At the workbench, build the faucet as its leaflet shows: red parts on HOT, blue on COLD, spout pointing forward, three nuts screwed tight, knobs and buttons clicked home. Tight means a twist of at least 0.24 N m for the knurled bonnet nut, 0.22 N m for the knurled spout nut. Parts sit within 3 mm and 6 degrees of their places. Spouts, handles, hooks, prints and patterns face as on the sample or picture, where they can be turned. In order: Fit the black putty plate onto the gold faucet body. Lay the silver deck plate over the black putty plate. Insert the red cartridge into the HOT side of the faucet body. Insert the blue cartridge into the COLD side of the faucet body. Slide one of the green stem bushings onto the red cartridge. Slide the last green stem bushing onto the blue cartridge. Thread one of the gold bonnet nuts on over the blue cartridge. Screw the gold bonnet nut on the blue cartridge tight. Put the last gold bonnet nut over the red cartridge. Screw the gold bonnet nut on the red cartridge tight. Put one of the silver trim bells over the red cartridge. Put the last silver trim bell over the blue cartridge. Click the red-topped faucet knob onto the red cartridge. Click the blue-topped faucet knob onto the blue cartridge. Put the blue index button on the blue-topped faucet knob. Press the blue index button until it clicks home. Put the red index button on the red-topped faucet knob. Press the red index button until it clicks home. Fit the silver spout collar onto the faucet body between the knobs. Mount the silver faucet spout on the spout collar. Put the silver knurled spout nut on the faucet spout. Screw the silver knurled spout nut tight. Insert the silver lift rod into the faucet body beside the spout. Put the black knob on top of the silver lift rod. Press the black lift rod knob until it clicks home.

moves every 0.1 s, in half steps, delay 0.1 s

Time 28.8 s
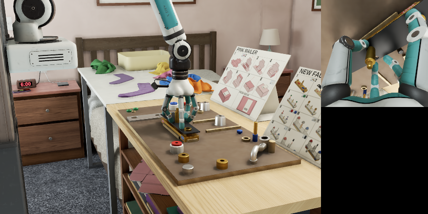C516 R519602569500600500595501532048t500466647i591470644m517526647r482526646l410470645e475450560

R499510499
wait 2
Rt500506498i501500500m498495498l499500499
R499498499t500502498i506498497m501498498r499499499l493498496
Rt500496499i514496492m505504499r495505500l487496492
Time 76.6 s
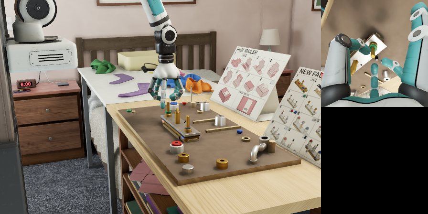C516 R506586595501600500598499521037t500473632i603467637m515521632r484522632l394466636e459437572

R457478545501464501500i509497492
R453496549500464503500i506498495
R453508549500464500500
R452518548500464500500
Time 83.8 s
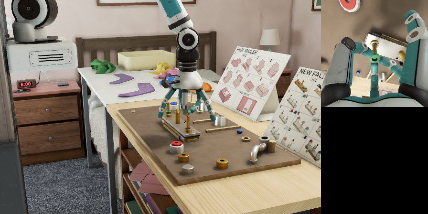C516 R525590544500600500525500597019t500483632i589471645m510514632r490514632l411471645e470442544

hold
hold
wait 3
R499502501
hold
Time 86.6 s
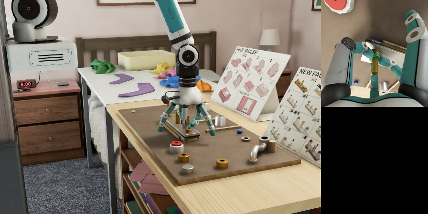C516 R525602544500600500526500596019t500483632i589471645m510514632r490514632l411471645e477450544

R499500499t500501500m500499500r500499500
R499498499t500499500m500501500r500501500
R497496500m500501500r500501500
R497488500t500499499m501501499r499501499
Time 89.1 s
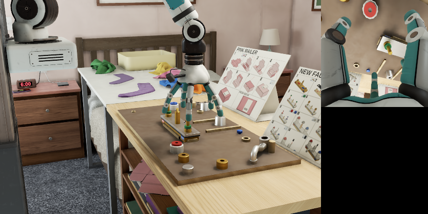C516 R529582533500600500526500596156t500413648i587472646m550569648r450569648l413472646e468439538

Rt500497499r497504499
hold
R500500494500498500500t500508500i496501501m498497500r502498500l504501501
R503500486500494500500t500511500i493502500m496494500r504495500l507502501
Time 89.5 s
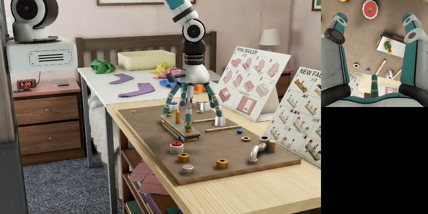C516 R529582532500600500525500597158t500414647i584473647m551571647r448571647l416473647e468439538

R507504470500490500500t500511500i490503500m495492500r506493500l510503501
R513514451500484500500t500508499i490503499m494492499r506492499l511503499
R520524432500478500500t500506499i491503499m494492499r506492499l510503499
R525532417500472500500t500505499i490503499m494492499r506492499l509503499
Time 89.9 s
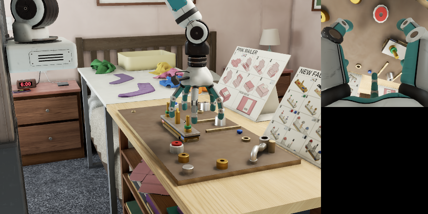C516 R533585521499600500512500599134t500426646i571477647m544561647r456561647l429477646e470443533

R528536411499470499500t500505500i490503500m494491500r506492500l509503500
R528538411499470499500t500505500i490503500m494491500r506491500l510503500
R528538411499470499500t500506500i489504500m493491500r506491500l511504500
R526540413500470500500t500507500i489504500m493491500r507490500l511504500
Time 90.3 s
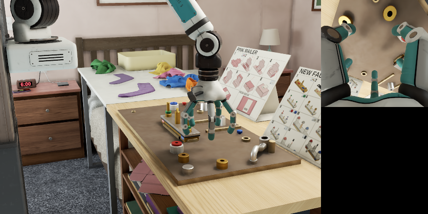C516 R539592504500600500492500600115t500431646i561480646m538552646r462552647l439480646e476453523

R525540417500470500500t500508500i489504500m493490500r507490500l511504500
R522538425499474499500t500508500i489504500m493490500r507490500l511504500
R516532442500480497500t500509500i488504500m493490500r507490500l512504500
R509524463499488499500t500508500i489504500m493490500r507490500l511504500
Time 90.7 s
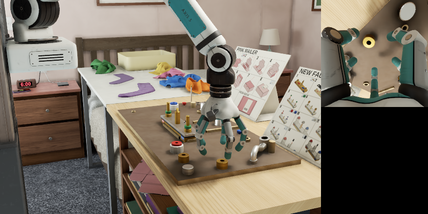C516 R544600488499600501473499596090t500441646i548485646m529541646r470541647l452485646e479464514

R504516482499494499500t500509500i489503500m493490500r507490500l511503500
Rt500510500i489503500m493490500r507490500l511503500
Rt500511500i489503500m493491500r507491500l511503500
Rt500511500i495502500m497496500r503496500l504502500
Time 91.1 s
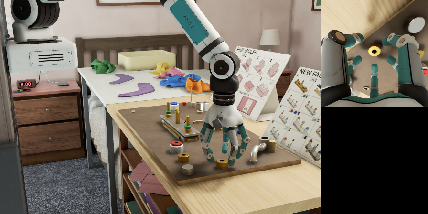C516 R545602486500600500470500595064t500453646i535488647m521529647r478530647l465488647e480467512

Rt500511500i495502500m497496500r503496500l505502500
Rt500511500
Rt500502500i495502499m497496499r503495499l505501499
Rt500510496i481506492m489484492r512484492l519506492
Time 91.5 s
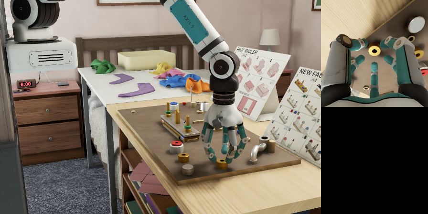C516 R545602486500600500470500596050t500465646i530490646m518526646r481526647l469490646e480467512

R497498503t500501500i499500500m500499500r501500500l501500500
Rt500503501i504499502m502503502
Rt500498501i505498502m503504502r497504502l496499502
Rt500510496i487504494m492489494r508488494l513504494
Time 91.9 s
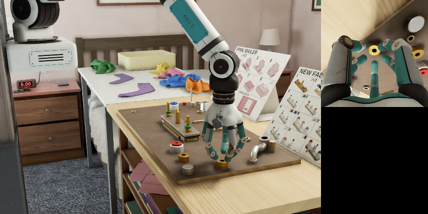C516 R545602486500600500470500596043t500468646i527491646m517522646r484523646l473491645e480466513

R497502500t500501501i502499501m501502501r498502501l498499501
R497508500m503505502
R497514500t500496503l490497504
R497520500
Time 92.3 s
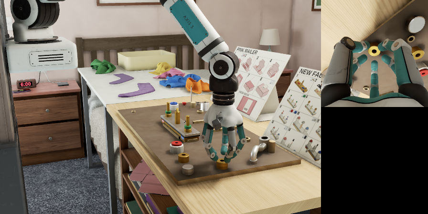C516 R545603486500600500470500596044t500469647i528491646m517524646r483524646l472491646e480468512

R499524501
R499524501i501500500
R499520501
hold
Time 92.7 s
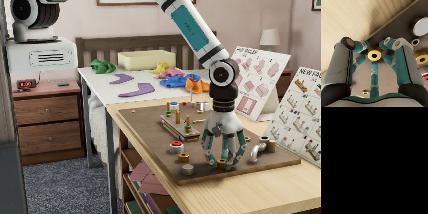C516 R545608486500600500470500596046t500469647i529490647m518525646r482525647l471490647e481471512

R497504500
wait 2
Rt500503500i498501500m500499500r501499500l501500500
Rt500506500i495502500m497496500r503496500l505502500
Rt500506500
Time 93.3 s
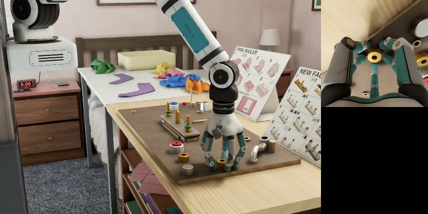C516 R545609486500600500470500596043t500471647i528491647m518524647r483524647l472491647e481471512

R497500503t500506500i495502500m497496500r503496500l505502500
Rt500506500i494501500m497496500r503496500l505502500
Rt500506500i494501500m497496500r503496500l505501500
Rt500507499i494502500m497496500r503496500l505501500
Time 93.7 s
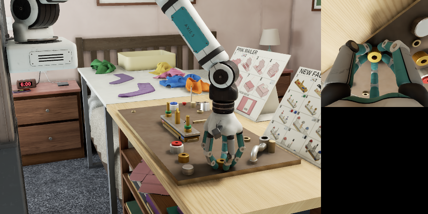C516 R545608486500600500470500596031t500478647i522493647m514520647r486520647l478493647e481471512

Rt500501499i494502500m497496500r500499500l505502500
Rt500504498i496501498m498497498r502496498l503501498
Rt500508496i491503495m495492495r506491495l508503495
Rt500512494i486504491m492488492r510487492l514504492
Rt500513494i484505491m491487492r511486491l515505492
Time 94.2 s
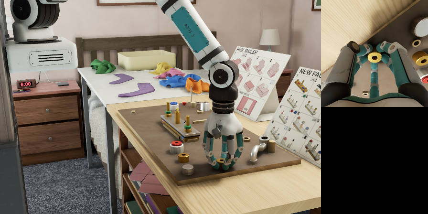C516 R545609486500600500470500596028t500480647i520494647m513518647r486519647l479494646e481471512

R499498501
R497492503500496500500
R494484508500494500500
R488474528500486500500
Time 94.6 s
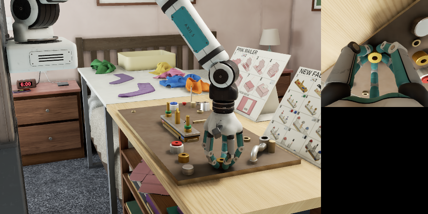C516 R544607486500600500468500595027t500481647i519494647m513518646r486519647l480494646e481470512

R484466549499476499500
R478462566500470500500
R472462575500466500500
R471462579500464500500
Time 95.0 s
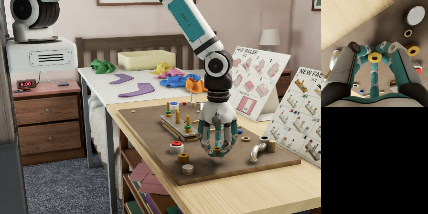C516 R540599499500600500449500586027t500481647i519494647m513518646r486519647l480494646e478459519

R471462582500464500500
R471464582501464501500
R471466582501464501500
R471466582500464500500
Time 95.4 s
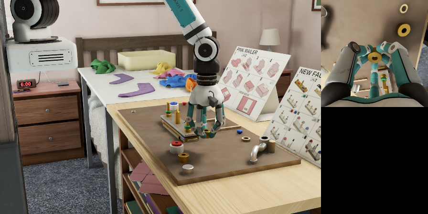C516 R535592514500600500431500572027t500481647i519494647m513518646r486519647l480494646e474448529

R471466582500464500500
R471470582501464501500
R471474582501464501500
R472482578501468501500
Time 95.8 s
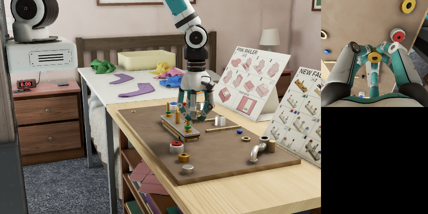C516 R529585532500600500414500551027t500481647i519494647m513518646r486519647l480494646e469440539

R475492566500472500500i484503492m490488492r512487492l514504493
R483504545500480500500
R491512523503490500500
R496512507503496500500
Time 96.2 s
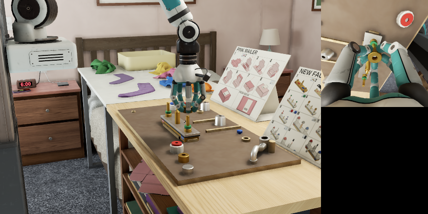C516 R525584544500600499406500535027t500480647i519494647m513518646r487519647l480494646e467439544

hold
hold
hold
hold
hold
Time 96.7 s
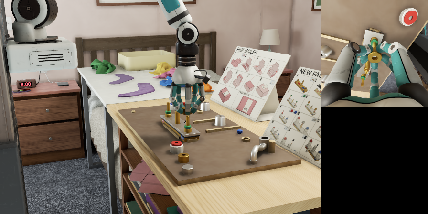C516 R524585545500600500406500534027t500480647i519494647m513518646r487519647l480494646e468439544

R500502497
hold
R497502497
hold
hold
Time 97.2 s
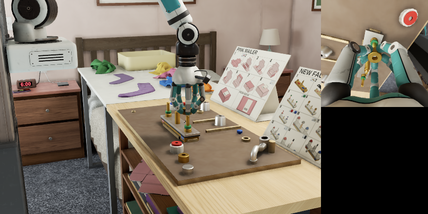C516 R524585544500600500406500534027t500480647i519494647m513518646r487519647l480494646e468439544

R501502499
R501506499
R501516499
R499524499
R499526499
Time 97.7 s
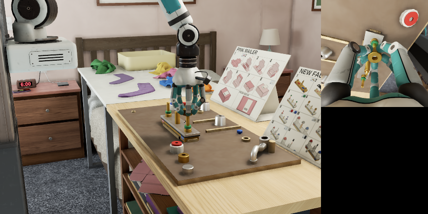C516 R525587544500600500406500534027t500480647i519494647m513518646r487519647l480494646e470441544

R499522499
R499518499
R499514499i484505491m489488492r511487491l514503493
R500508500
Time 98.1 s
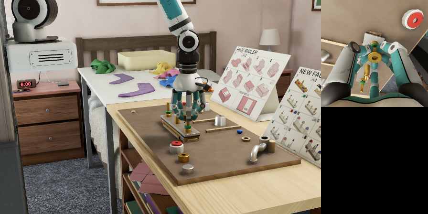C516 R525592544500600500406500534027t500480647i519494647m513518646r487519647l480494646e472444544

hold
hold
hold
R499506499
R499514499
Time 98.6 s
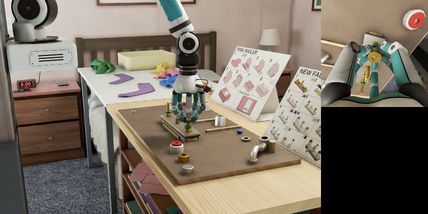C516 R525592544500600500406500534027t500480647i520494647m513518646r487519647l480494646e472444544

R499524499
R497530500
R497526500
R499516499
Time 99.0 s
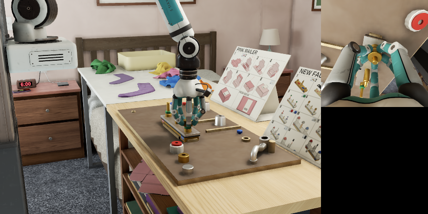C516 R525598544500600500406500534027t500480647i520494647m513518646r487519647l480494646e475448544

R499508499
hold
hold
R499500499500516500500i484503491l513504493
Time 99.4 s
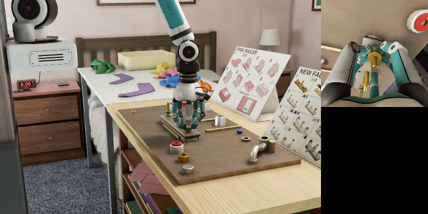C516 R525599544500600500406500534027t500480647i520494647m513518646r487519647l480493646e475448544

R499500499500534500500
R499500499500552500500
R499500499500570500500
R500500500500588500500
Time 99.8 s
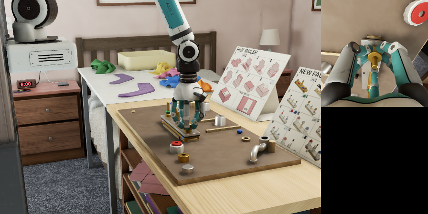C516 R525599544500600500419500559027t500480647i519494647m513518646r487519647l480494646e475448544

R500500500500600500500
R500500500500606500500
R499500499500608500500
R499502499500608500500
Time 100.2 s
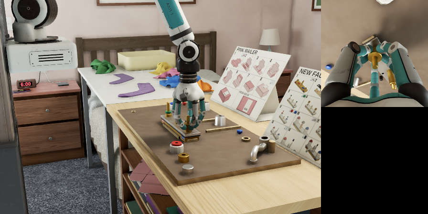C516 R525599544500600500480500598027t500480647i519493647m513518646r487519647l480494646e475448544

R500500500500608500500
R500500500500608500500
R500502500500608500500
R500500500500608500500
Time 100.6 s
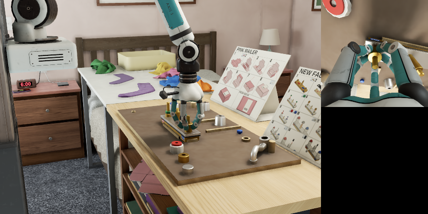C516 R525599544500600500556500583027t500480647i520493647m513518646r487519646l480494646e476448544

R501500499500608500500
R501502499499608499500
R501500499499608499500
R501500499501608499500
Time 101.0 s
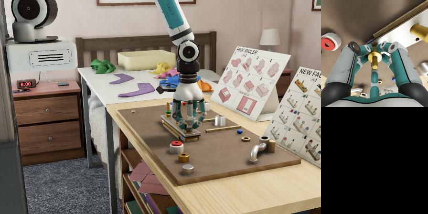C516 R525599545500600500598500518027t500480647i520493647m514517646r487519646l480494646e476448544

R500502497501608499500i484506491m487489492r509487492l513502494
R501500496500608500500
R500500497500608500500
R500502497499608499500
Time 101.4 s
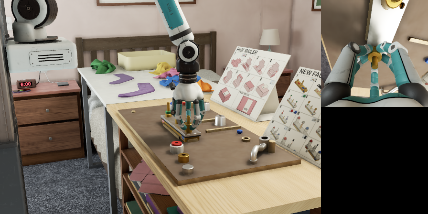C516 R525599545500600500582501443027t500480647i520494647m513518646r487518646l480493646e476448544

R500500497499608499500
R499500496500608500500i484504491m489489492r511488492l513505493
R499502496500610500500
R497502497500610500500
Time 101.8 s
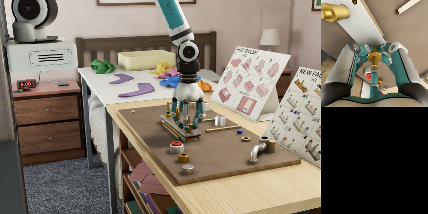C516 R525599545500600500517500401027t500480647i520494647m512518646r486518646l480493646e476448544

R497500497500608500500
R497500497500608500500
R497502497500608500500
R497502497500606500500
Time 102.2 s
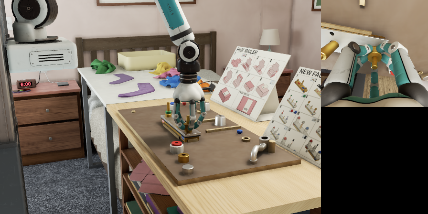C516 R525599544500600500441500419027t500480647i519494646m512518646r486518646l480493646e476448544

R497500497500598500500
R496500499500584500500
R497502500500554500500
R497500500499522501500
